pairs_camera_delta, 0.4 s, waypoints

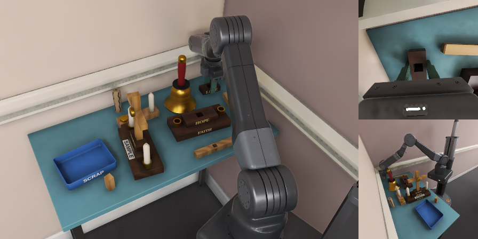R 130 -137 1519, -3 71 70, 42 64 -64, 41. Camera 971, 3 -72 -70

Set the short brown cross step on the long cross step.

position x=+0 y=-5 z=-5 rotation rx=-0.3 ry=+0.0 rz=+0.0 grip=-8
